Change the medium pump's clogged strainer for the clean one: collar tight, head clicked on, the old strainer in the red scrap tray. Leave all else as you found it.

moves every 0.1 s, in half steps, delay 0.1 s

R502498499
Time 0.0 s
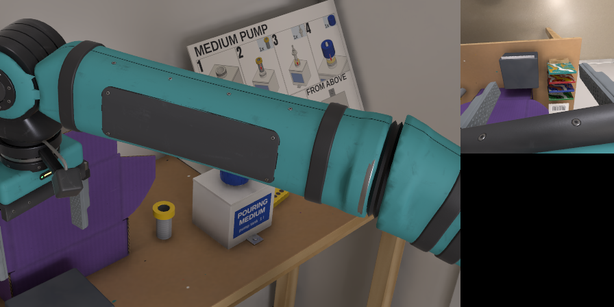C533 R451644416500600500438500422110

E497510
E491535
E483569
E475599
E472614
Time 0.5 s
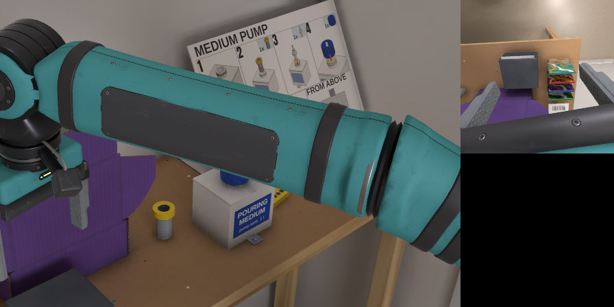C533 R451644415500600500438500422110

E473609
E479583
hold
hold
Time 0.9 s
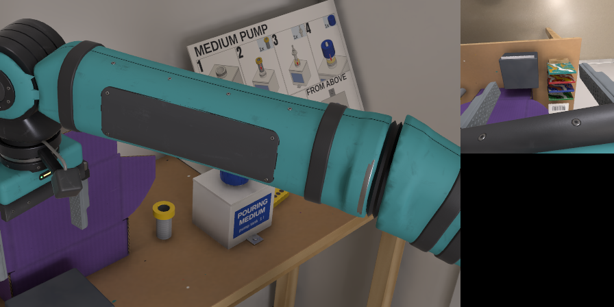C533 R451644415500600500438500422110

hold
hold
hold
hold
hold
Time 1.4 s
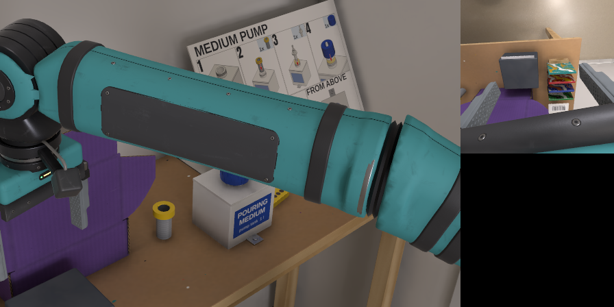C533 R451644415500600500438500422110

R521500530500502500460
R540502560500504500460
R559502591500504500460
R568504602500506500468
R572506609500506500500
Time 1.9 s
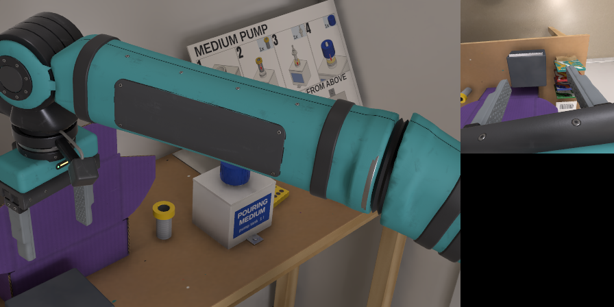C533 R457645425500600500436500423069

R573506613500506500500
R573506614503506500500
R572506614503506500500
R572506612502506499500
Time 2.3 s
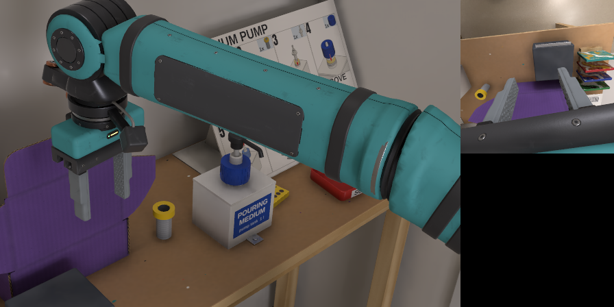C533 R469646444499600499434499425056

R572506613501506499500
R571506614501506499500
R574506614501506499500
R573506613501506499500
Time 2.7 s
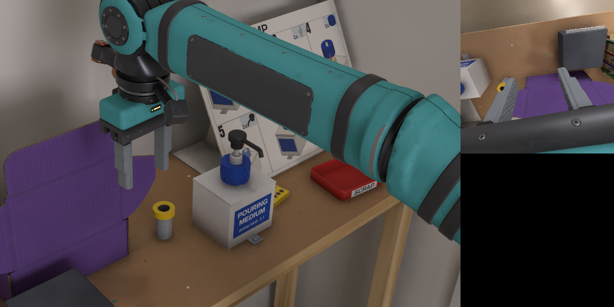C533 R480647463499600499431499428056

R572506613501506499500
R571506614501506499500
R572506614501506499500
R572506612501506499500
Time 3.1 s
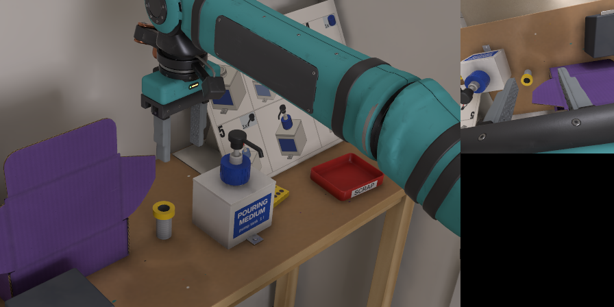C533 R494648484499600499428499430056

R571506613501506499500
R572506612501506499500
R571506612501506499500
R564506598501506499500
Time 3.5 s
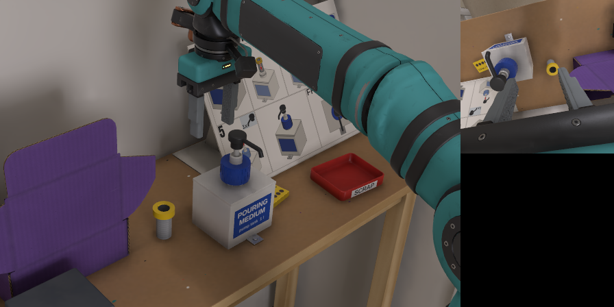C533 R504649501499600499426499433056

R554504583
R534502552501504499500
R517500526
hold
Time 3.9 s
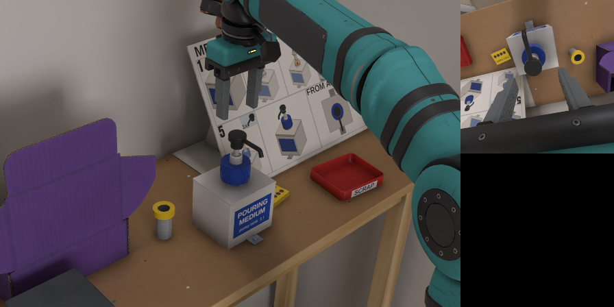C533 R512650514500600499424499435056

R501498499
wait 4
R500496494
R500494494
hold
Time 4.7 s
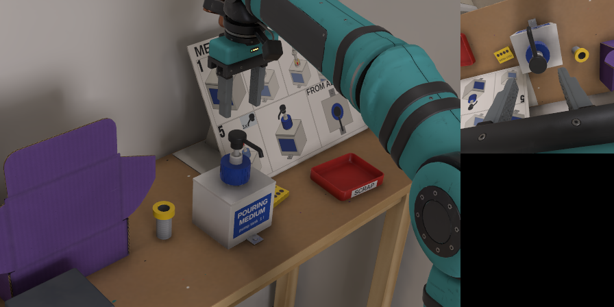C533 R513650515500600500424500435056

hold
hold
R500520497502498501500
R500542497
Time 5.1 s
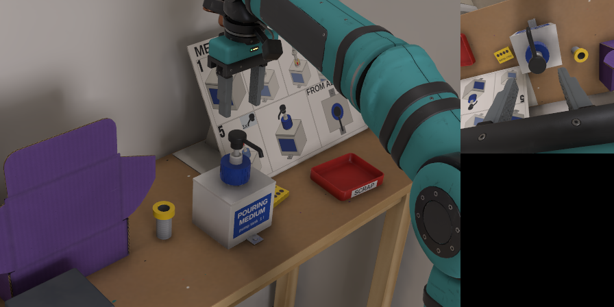C533 R512651515500600500424500435056

R500562497
R500566497500498500500
R500566497
R500558497
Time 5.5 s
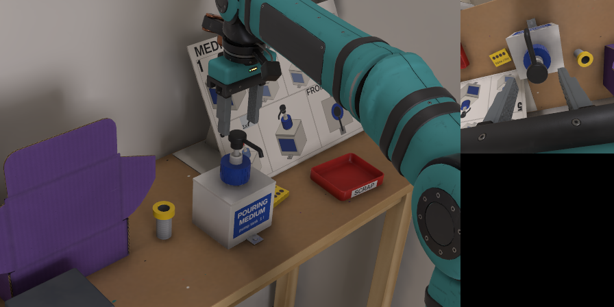C533 R512662515500600500425500434056

R501540499
hold
hold
R500498497500500500462
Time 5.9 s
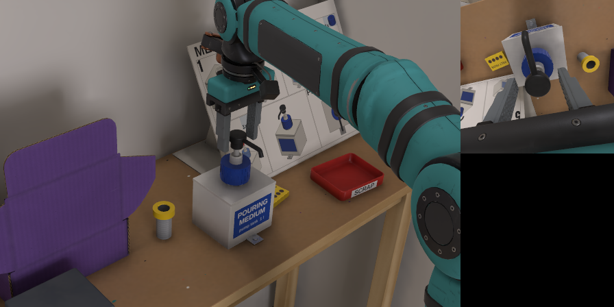C533 R512667515500600500425500434055

hold
hold
hold
hold
hold
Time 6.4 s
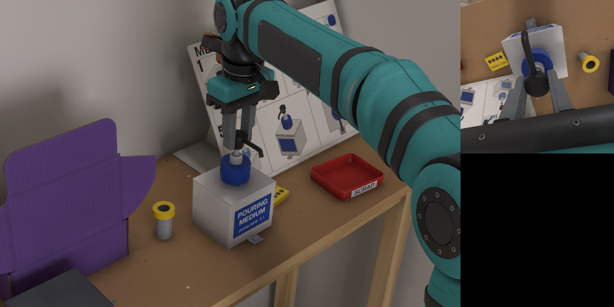C533 R512667515500600500425499434029

R500488497
R500478497
R500464497
R506452497
R527448495
R555458493
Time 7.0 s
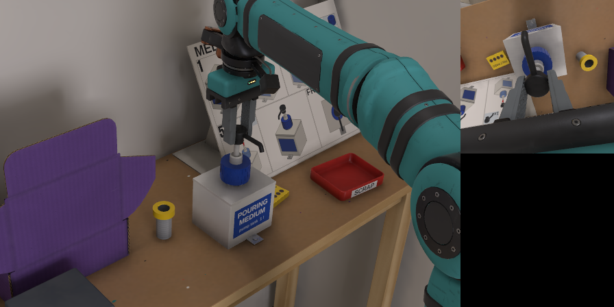C533 R513662515500600500425500434029

R590474489
R617488486
R625516486
R618546487
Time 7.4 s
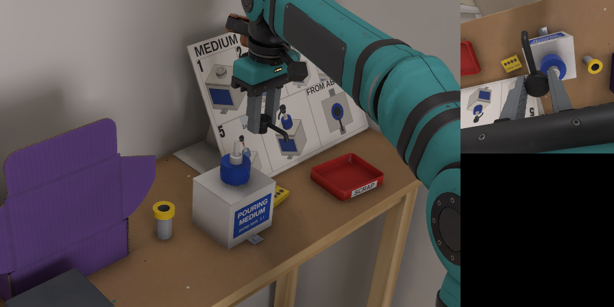C533 R528659513499600500425499434029

R593582488
R567610490
R542628491
R527634494501498498500
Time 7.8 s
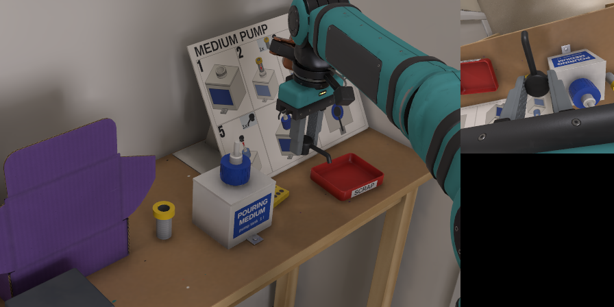C533 R543673512499600499425499434029

R514636496
R508634497
R503622497
R501604496
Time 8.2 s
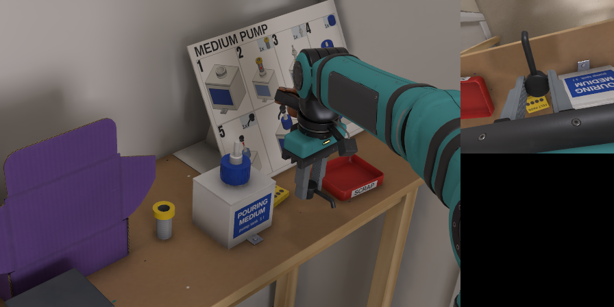C533 R545696512500600500426500433029

R500576497
R500550497
R500526497
hold
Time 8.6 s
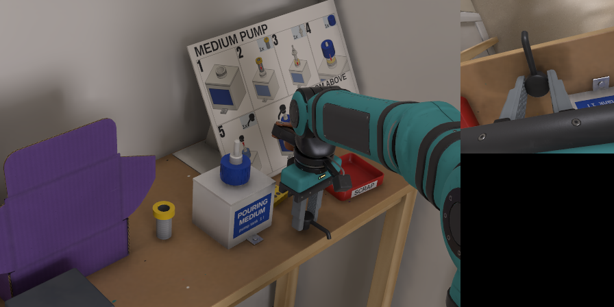C533 R545709512500600500426500433029

hold
hold
R500498497500500500522
hold
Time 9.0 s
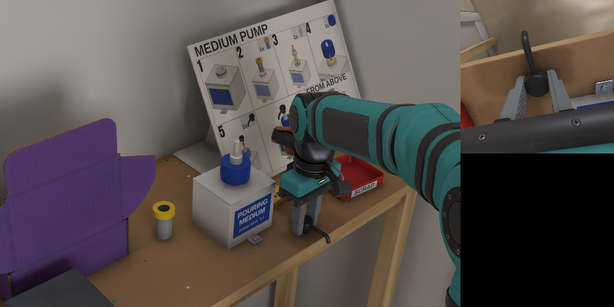C533 R545710511500600500426500433037

hold
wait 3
R501462499
R501424499500502500500
R501386499500510500500
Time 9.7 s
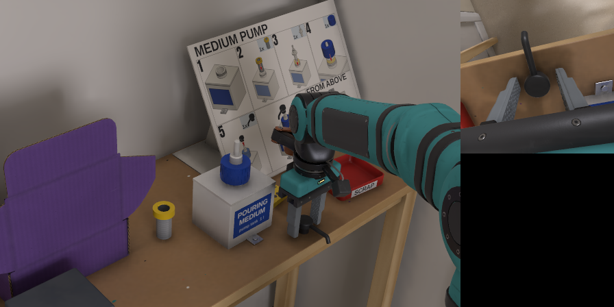C533 R545705512500600500425500433051

R500370497500524500500
R498368499500556500500
R496372499500588500518
R491380499500616500500
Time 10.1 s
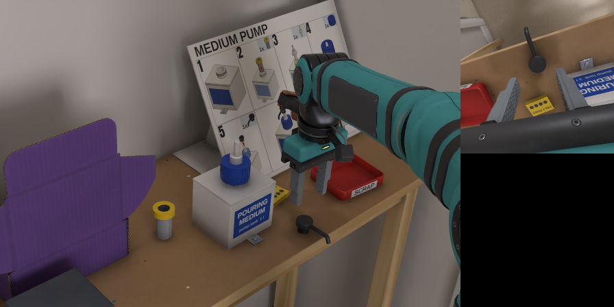C533 R545687511500600500414500449051

R485388499500628500500
R473400498500632500500
R464412501498632500500
R450430501498630500500
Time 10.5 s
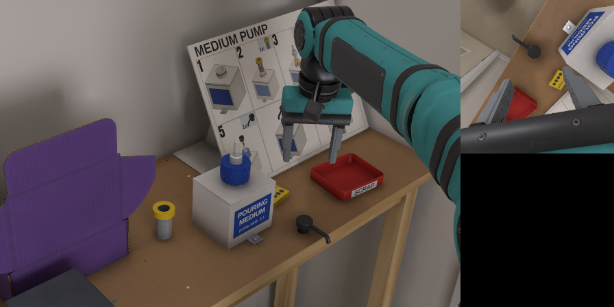C533 R542669512499600501402499519069

R437448504498626499500
R420466505499624498500
R405482507500624500500
R397496507500624500500
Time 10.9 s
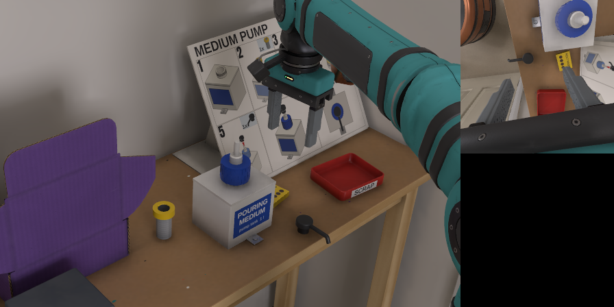C533 R531660513500600500440500580069

R396506505499626502500
R412526506499626502500
R440556504500628502500
R470578500500622502500
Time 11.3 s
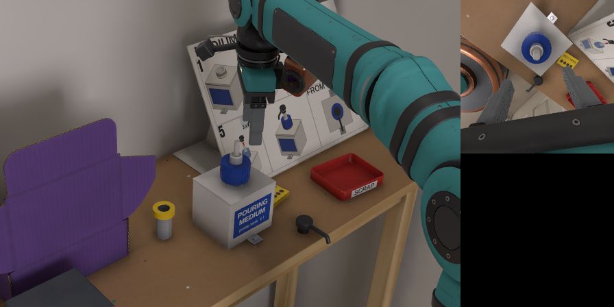C533 R515663515500600500509500600069

R489584498500608502500
R497580497500594500500
R500572496500582500500
R500558497500566500500
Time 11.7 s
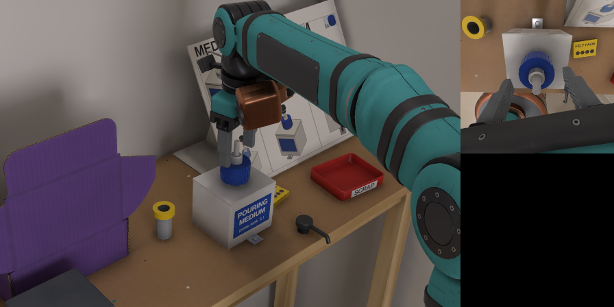C533 R512676515500600500566500575069

R500536497499542501500
hold
hold
hold
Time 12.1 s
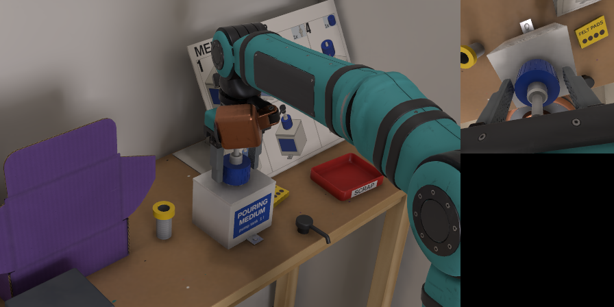C533 R512683515500600500582500557069

hold
R502496497502500501472
hold
hold
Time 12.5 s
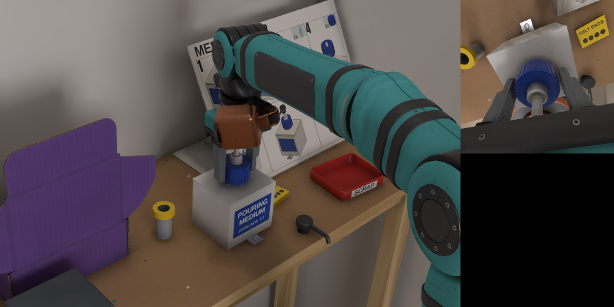C533 R512683515499600500582501557051

hold
R501496498501478498500
R501496498501436498500
R501496498501394498500
R500496497501368499500
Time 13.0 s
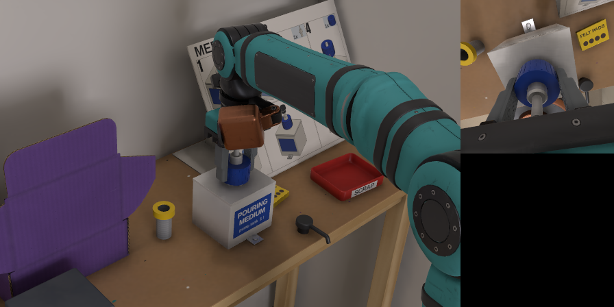C533 R512683515500600500569501572051

R500496497502360499500
R501496497502358499500
R501496498502358499500
R502496498502358500500
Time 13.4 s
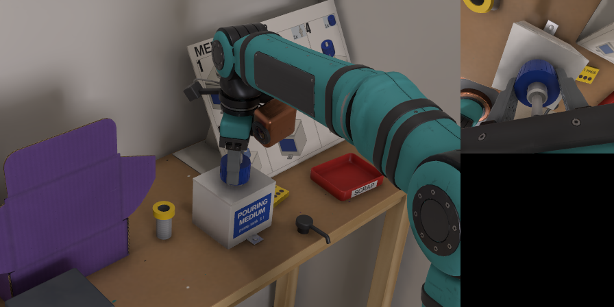C533 R512683515500600500496500600051

R500496498502358500500
R501496498502358501500
R501496498502358501500
R500496497501356501500
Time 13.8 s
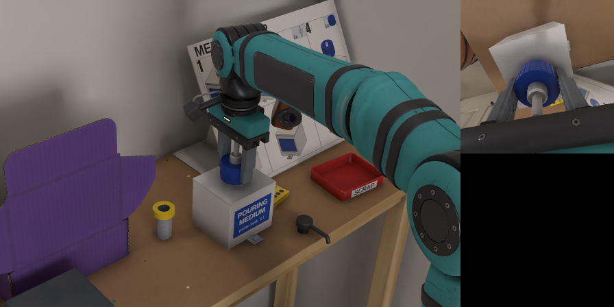C533 R512683515500600500424500565051

R501496497501356502500
R501496497501358502500
R502496498500358502500
R500496498500358502500
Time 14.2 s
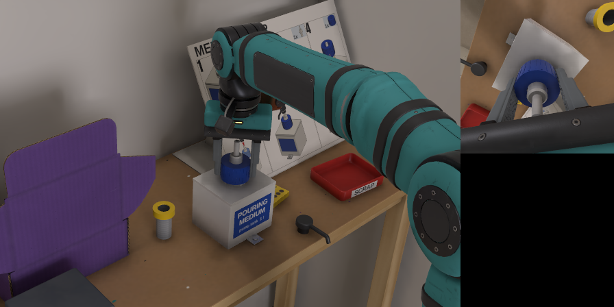C533 R512683515500600500401501487051

R500496498500358502500
R501496498499358502500
R500496497499358502500
R500496497498358501500
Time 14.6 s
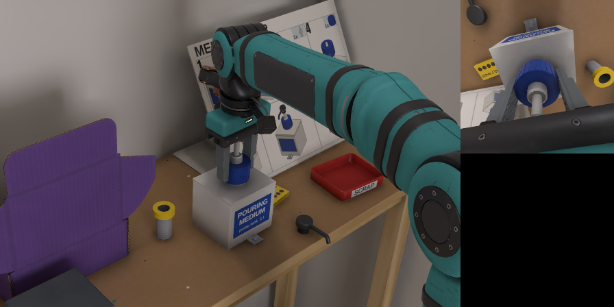C533 R512683515500600501442501418051

R501496497498358501500
R501496497498358501500
R502496498498358500500
R500496496498358500500
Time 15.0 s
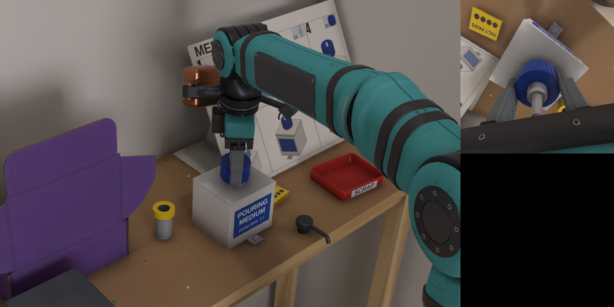C533 R512682515500600501521501402051

R501496496498358499500
R502496497498358499500
R500496497499358499500
R500496497499362498500
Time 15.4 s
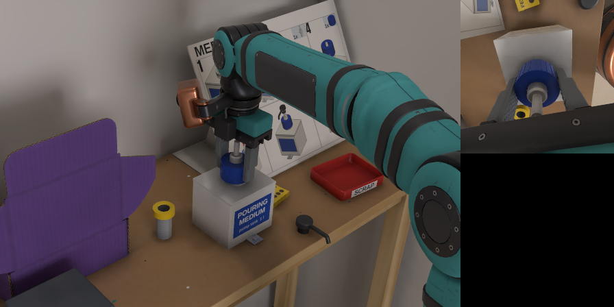C533 R512682515499600500591501458051

R501496497500382500500
R501496498500408500500
R502496498500444498500
R502496498500472498511
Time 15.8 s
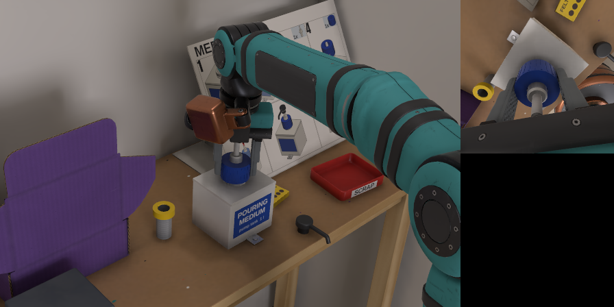C533 R512682515499600500599501512051

hold
hold
R499498496
hold
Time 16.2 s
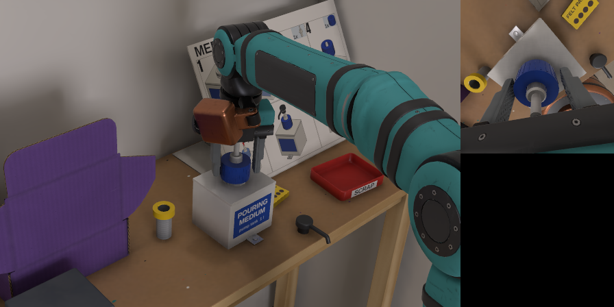C533 R512682515500600500598500519062

hold
hold
R500498498500508500500
R500498498500544500500
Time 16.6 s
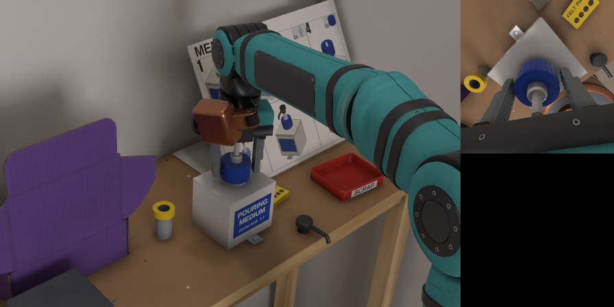C533 R512682515500600500598500519062

R500498498500588500500
R500496498500620500500
R500496498500634500500
R502496498502638500500
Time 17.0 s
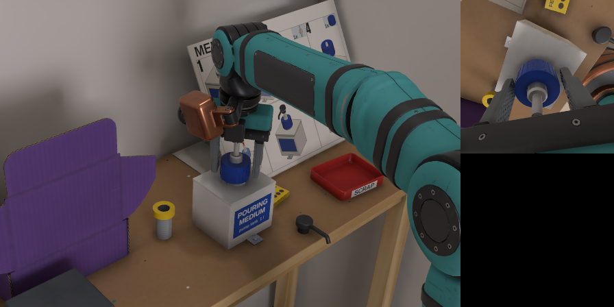C533 R512682515500600499592500462062

R501498497503638501500
R501498497503638501500
R500498497501638501500
R499496497500638500500
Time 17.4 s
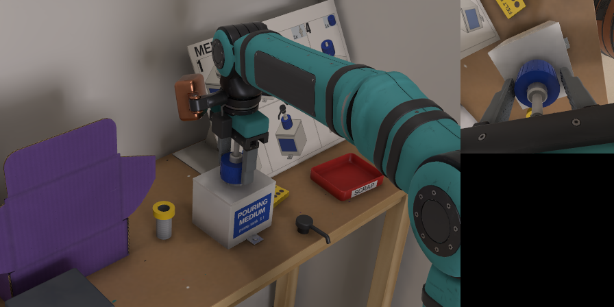C533 R512682515500600500536500407062

R501496498500638500500
R501496496500638500500
R500498496500636500500
R499498496502636500500
